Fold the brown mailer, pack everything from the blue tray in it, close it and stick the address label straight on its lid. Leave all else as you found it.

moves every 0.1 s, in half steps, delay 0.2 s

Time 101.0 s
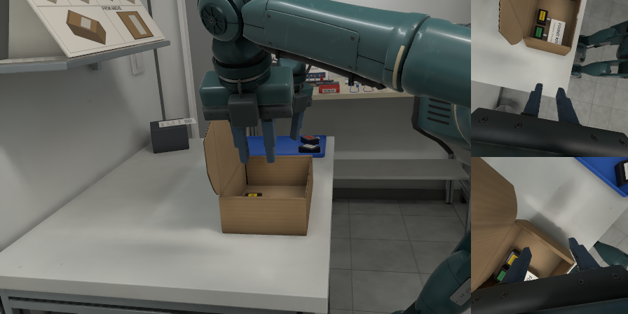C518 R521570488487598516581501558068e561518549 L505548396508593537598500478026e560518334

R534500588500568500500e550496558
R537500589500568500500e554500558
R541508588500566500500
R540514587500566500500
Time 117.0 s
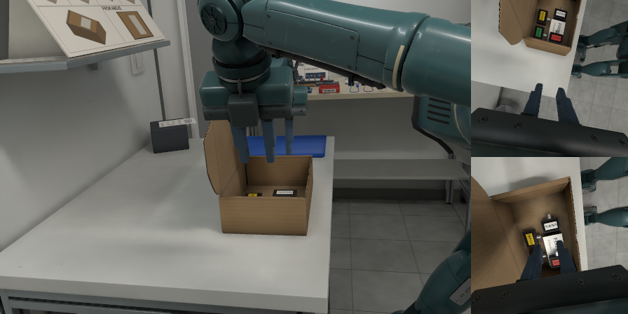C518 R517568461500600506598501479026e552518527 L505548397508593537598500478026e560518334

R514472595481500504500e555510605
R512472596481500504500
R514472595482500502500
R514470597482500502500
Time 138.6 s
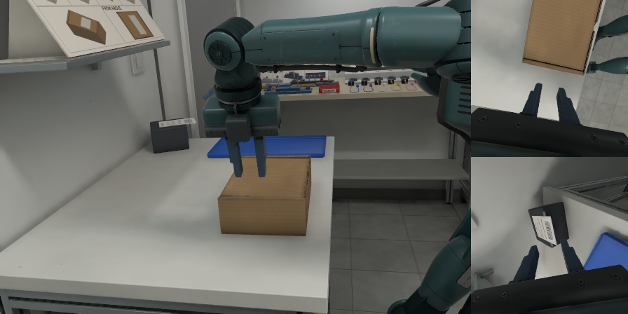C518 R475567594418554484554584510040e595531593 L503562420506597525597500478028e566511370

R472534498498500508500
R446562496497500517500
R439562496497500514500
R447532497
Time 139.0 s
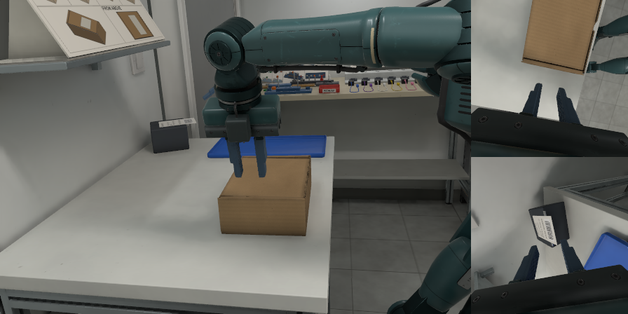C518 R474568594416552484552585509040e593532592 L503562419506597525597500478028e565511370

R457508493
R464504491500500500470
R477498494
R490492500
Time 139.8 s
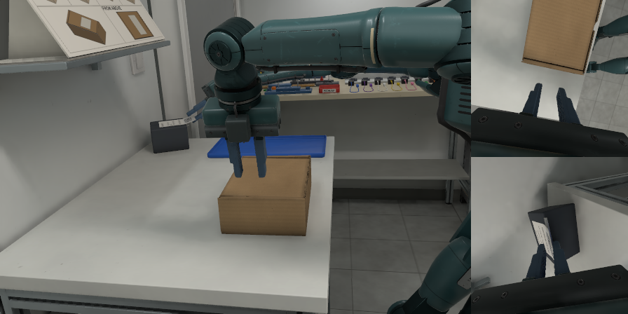C518 R460575592413547484546588509010e579540583 L503562419506597525597500478028e566511370

hold
hold
hold
R501504502500500500500
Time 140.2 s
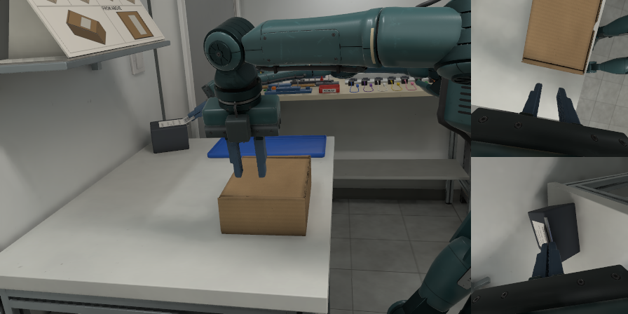C518 R459575592413547484546588509000e579540583 L503562419506597525597500478028e566511370

hold
hold
R501490502
R504476502
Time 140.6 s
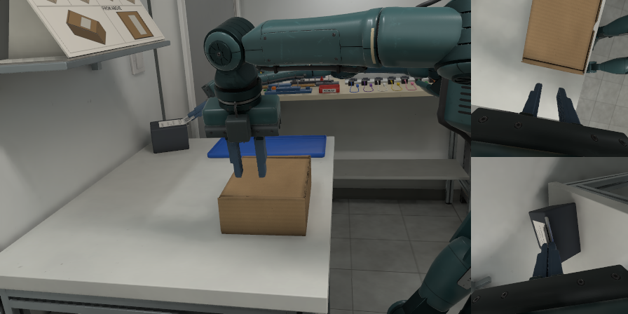C518 R459575592413546484546589508000e579540583 L503562419506597525597500478028e566511370

R507452503
R515442504
R519436504
R527442504
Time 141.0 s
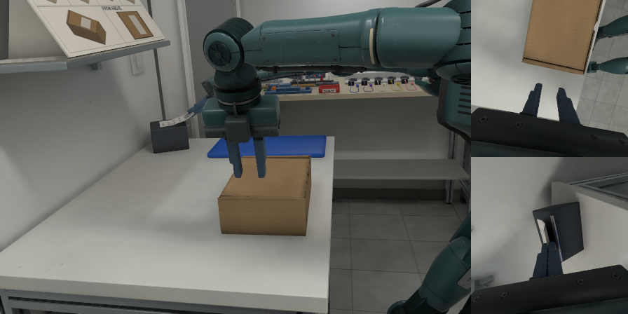C518 R460571593413547484546588509000e580538584 L502562419506597525597499478028e565511370

R532458493
R532476480500502500500
R533488463e538470520
R533490449500504500500
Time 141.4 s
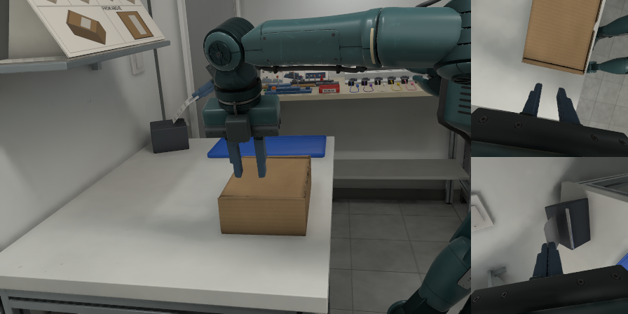C518 R465559593413547484546588508000e587531589 L503562419506597525597500478028e565511370

R537492433500506500500
R536492422500506500500e528472510
R535494413500506500500e519484506
R535496406499508498500e511498505
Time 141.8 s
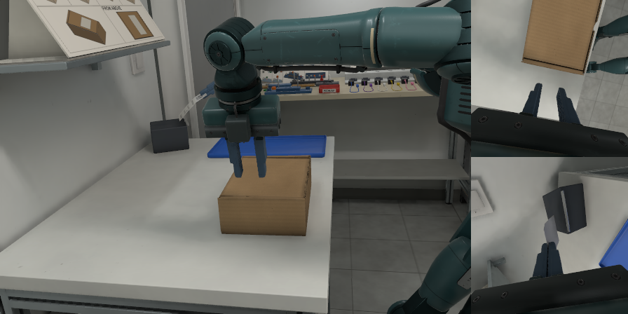C518 R472557582413547487546588507000e594524592 L503562419506597525597499478028e565511370

R537496402500510500500
R536494397500510500500
R535494396498510501500
R536496393498510501500
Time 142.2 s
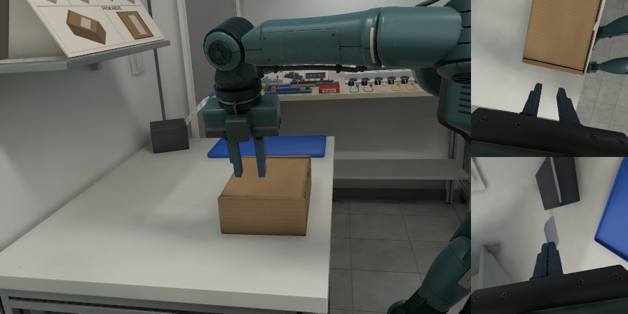C518 R480556563412547492547588505000e597523593 L503562419506597525597500478028e565511370

R537498395498510501500e463486477
R536498400500508500500
R536500407500508500500
R537502412500508500500
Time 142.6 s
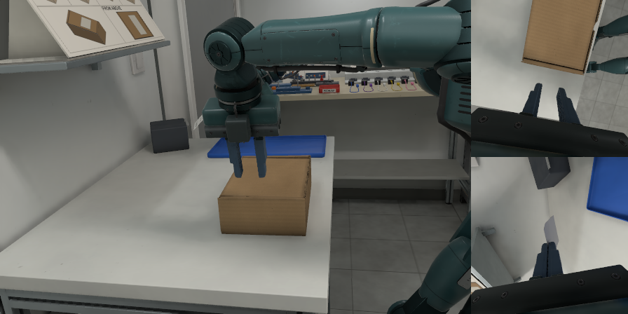C518 R487555540412547498547588501000e592522590 L503562419506597525597499478028e565511370

R536502415499508498500e451478456
R536502415499506498500e449474450
R534502419500506500500e450466442
R535504417500506500500
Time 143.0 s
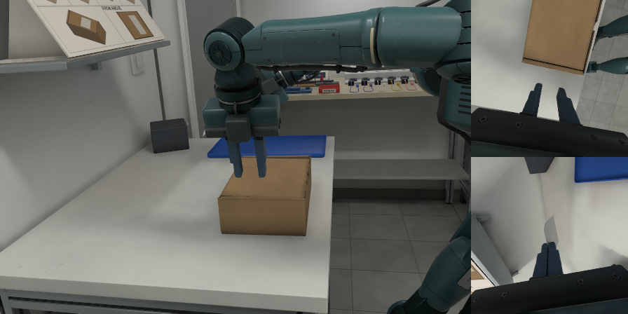C518 R494555524412547503547588499000e582518582 L503562419506597525597500478028e565511370

R535504417500508500500
R535506417500508500500
R534506419500506500500
R535506417499506498500e456486411
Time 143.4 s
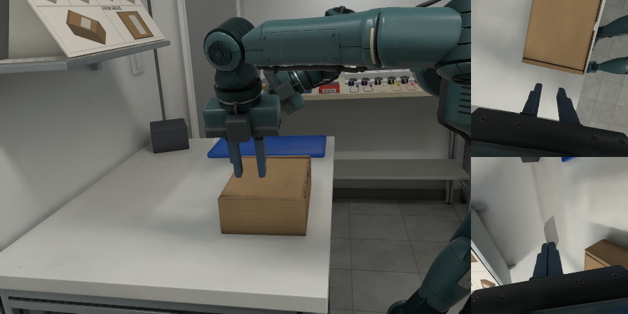C518 R502555504412547508547588496000e571513569 L503562419506597525597499478028e565511370

R534506419500508500500
R535506417500508500500
R534508416500506500500
R534510419500506500500
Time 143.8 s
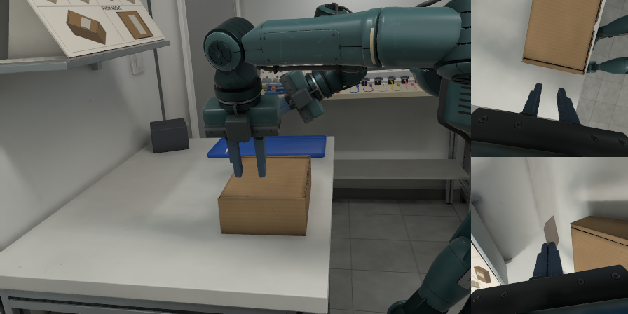C518 R509556486412547512546588493000e561510551 L503562419506597525597500478028e565511370

R534510419500506500500
R535510420500506500500e496484396
R524508447e506476428
R510502479500502500500e507482468
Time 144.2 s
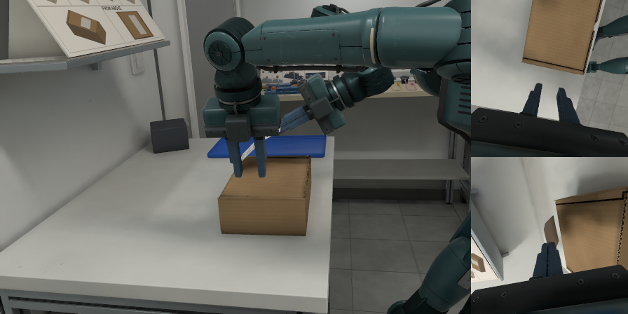C518 R516558469413547516546588491000e556511531 L503562420506597525597500478028e565511370

Re502498496
hold
hold
hold
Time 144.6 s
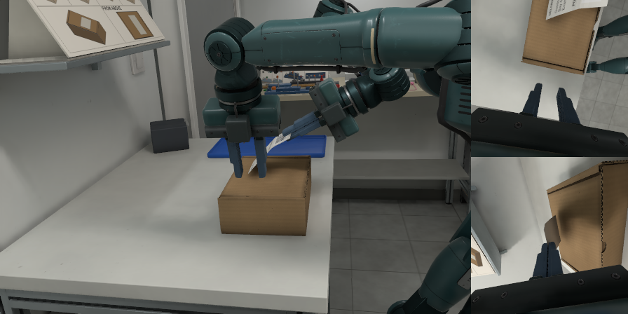C518 R519559462414547518546588490000e557508521 L503562420506597525597499478028e566511370

R500500500
R502498499
hold
hold
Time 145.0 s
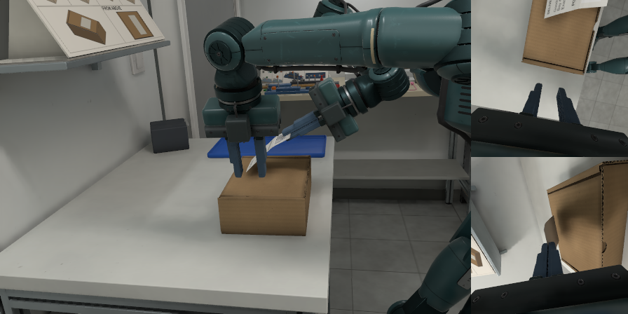C518 R519559462414547518546588490000e557508521 L503562419506597525597500478028e566511370

hold
R497518499 L504500538494500502500
R497536499 L510500575488498503500
R502544499 L514502595483498504500
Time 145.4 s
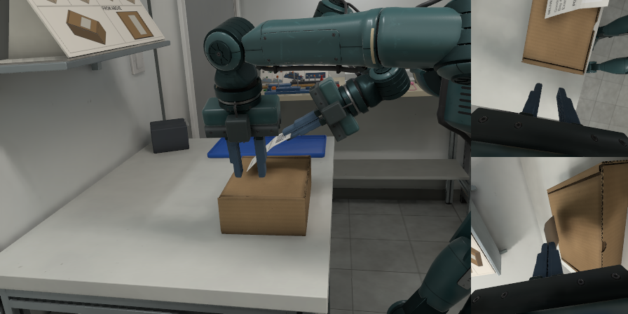C518 R520559462414547518546588490000e557508521 L503562419506597525597500478028e566511370

R508542497 L515502592483498504500
R512538497 L513504586485500503500
R513538498 L512506584486500505500e484478572
R512536499e499506481 L513512586486500505500
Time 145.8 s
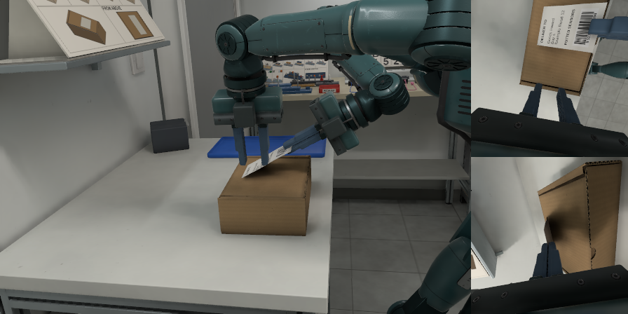C518 R520566462414547518546588490000e556512519 L505562434504599516598500479028e562507381

R509532499e504492478 L516518584488500503500
R503520498e504490485 L517536578488500503500
L514550566489500502500
L508550540
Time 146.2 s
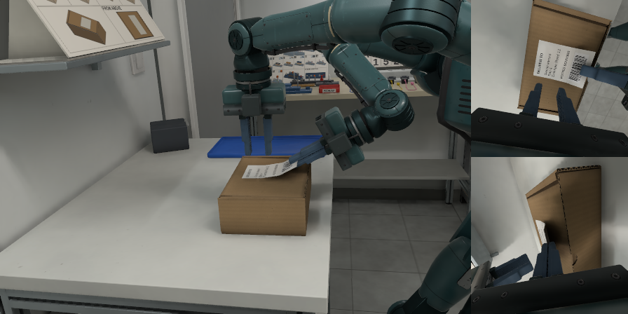C518 R522574461413546518545589490000e555514515 L508565454501600505598500479028e558504396

L503542515
L500536500500500500500
R500498500499500498510 L502530499
R498496501 L500518500
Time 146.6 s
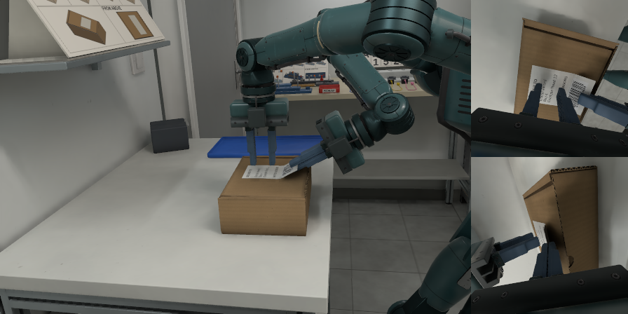C518 R522575461413546518545589490000e556513514 L510573464500600500598500479028e556507405

R498494501500500500500 L500512500
R511494498
R524494496
R528492495
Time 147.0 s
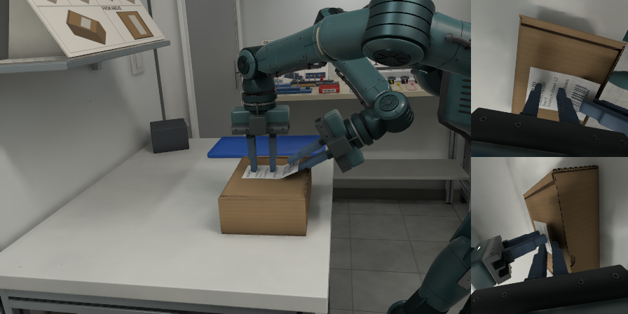C518 R522574461414547518546588490010e556513515 L510577464499600500598501479028e555509405

R525490495e510480483
R525482495e519462478
R525472495502500499540
R520466498502500499540
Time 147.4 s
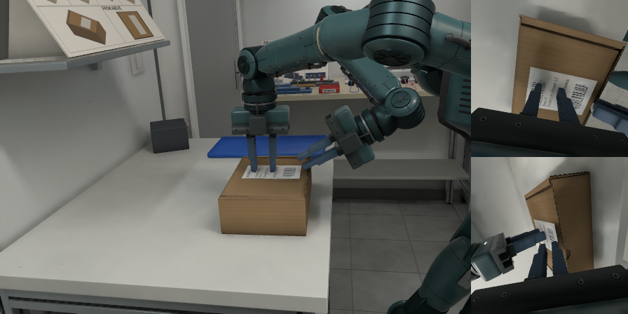C518 R527573460414547518546588490010e557511513 L510577464499600500598501479028e555509405

R511472502500500500540e514470500
R503478508500502500540e517464503
R500484514499502498532e514468510
R499488523499500496500e507478524
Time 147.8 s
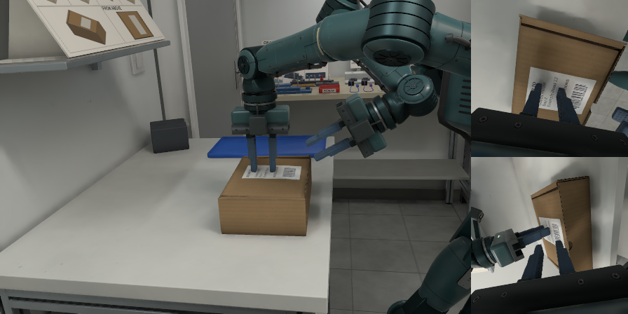C518 R532567459414547518546588491023e560504511 L510577464499600500598501479028e555509405

R499490530
R500492536499500496500
R499492542499500496500
R498492550498500494500
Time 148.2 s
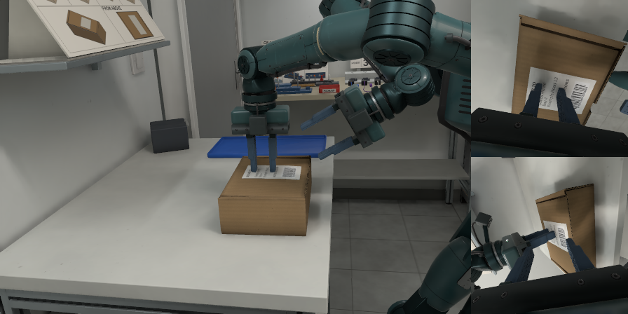C518 R532563463414548518547588490060e562499515 L510577464499600500598501479028e555509405

R498494557498500494500
R496494566500500493500
R495496571499500491500
R494496577499502491500
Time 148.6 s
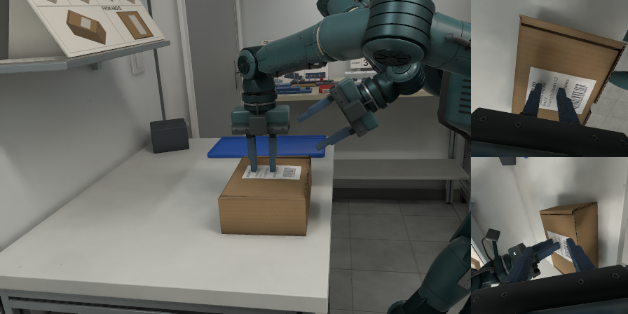C518 R533561473416552517551586489060e562497527 L510577464499600500598501479028e555509405

R492498583499502491500
R489496590499500491500
R488498596498500489500
R488498606498500489500
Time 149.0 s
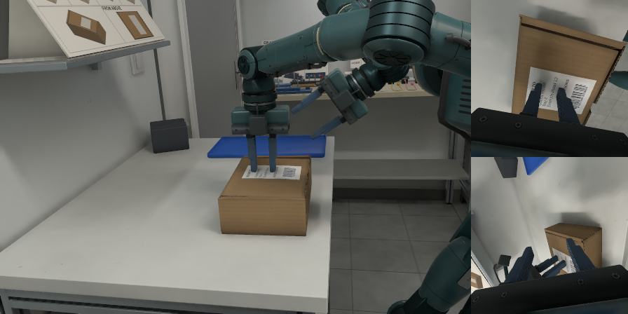C518 R532560490420557517556582488060e567496547 L510577464499600500598501479028e555509405

R485500602498500489500
R489500566
R494500523501502497500
hold
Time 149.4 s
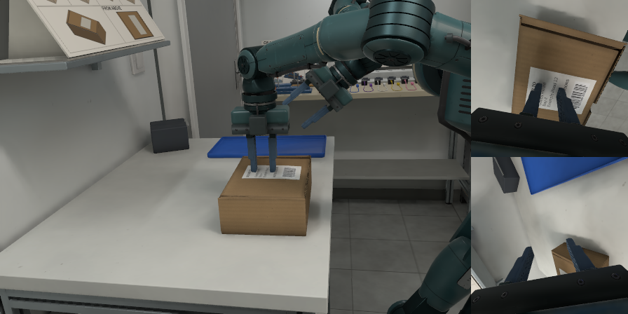C518 R530560508423562516561578487060e580502573 L510577464499600500598501479028e555509405

R497502499
R498502501 L502508499
L502492499
L508476502
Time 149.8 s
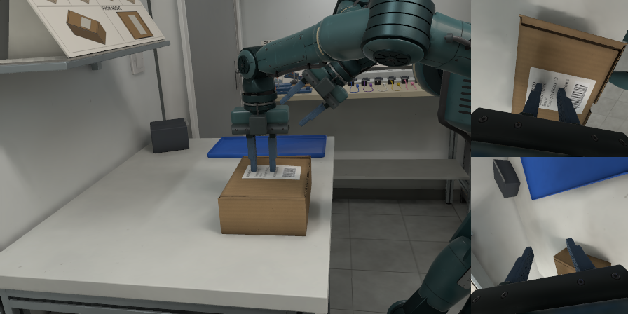C518 R529560514425564516563577486060e582503575 L510577464499600500598501479027e555509405

L542474512
L574488520
L558506514
L522516504
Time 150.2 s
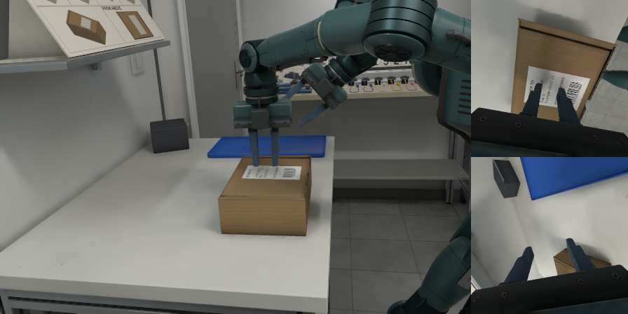C518 R529560514425564516563577486060e582503575 L511574464500600500598500479028e556506404

L503522501
L500518500
L500496500
L498476494
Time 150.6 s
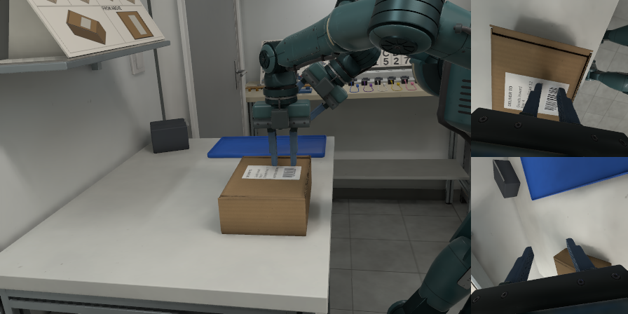C518 R529560514425564516563577486060e582503575 L521576466500600500598500479028e557505402

L491476462e512482472
L485492433e512490450
L487508446
L495518479
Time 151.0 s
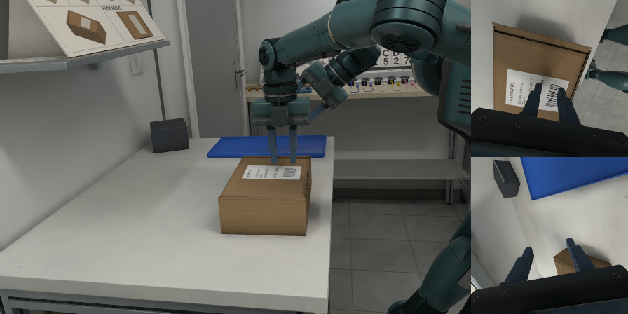C518 R529560514425564516563577486060e582503575 L520574464500600500598500479028e558503400

L499522498
L500518500
L500496500
L492474503
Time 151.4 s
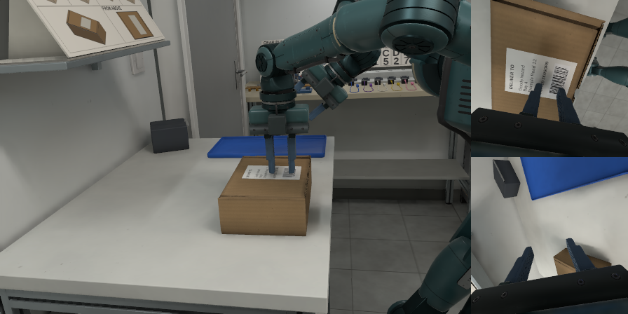C518 R529560514425564516563577486060e582503575 L519576457500600500598500479028e558504395

L455474512
L422492517
L437510514
L473518506
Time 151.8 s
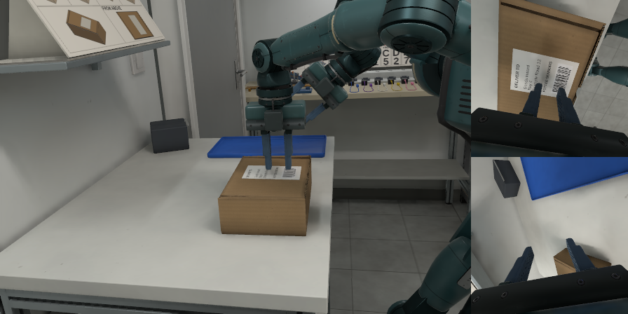C518 R529560514425564516563577486060e582503575 L515573457500600500598500479028e558505397

L497520499
L502516499
L500496500
L500476507
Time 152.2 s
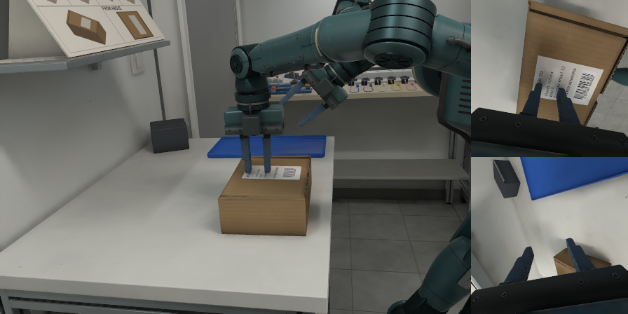C518 R529560514425564516563577486060e582503575 L507576459500600500598500479028e555509403

L507476539
L515492567
L512508553
L505518521
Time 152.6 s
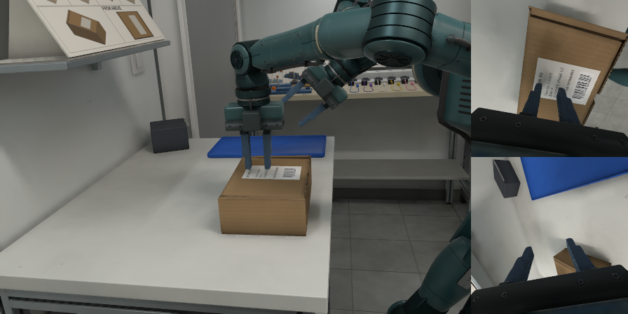C518 R529560514425564516563577486060e582503575 L507574462500600500598500479028e555509405

L500520500
L502522499
L500512500
hold
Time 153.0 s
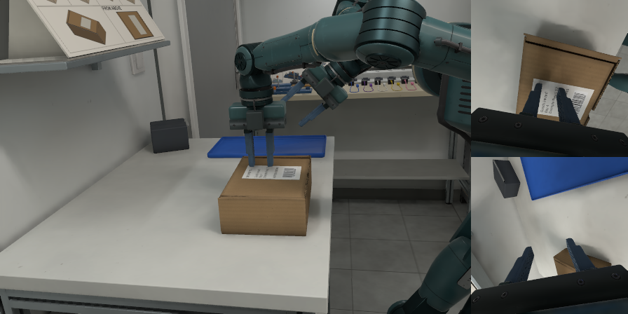C518 R529560514425564516563577486060e582503575 L509576469500600500598500479028e554510410

hold
L500474500e508482504
L500444493500500500532
L501442458503500501500
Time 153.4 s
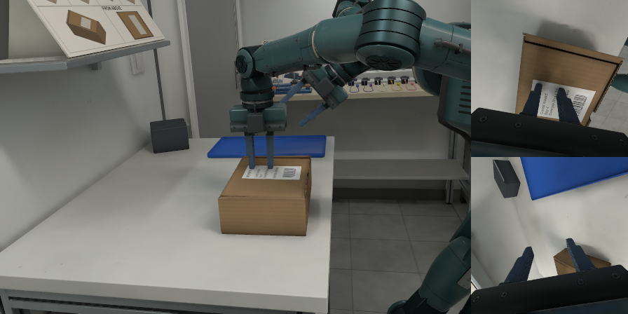C518 R529560514425564516563577486060e582503575 L509577469500600500598500479028e554511410

L502466421506500498500
L500480398508500497500
L500482398508500497500
L501480400508500497500
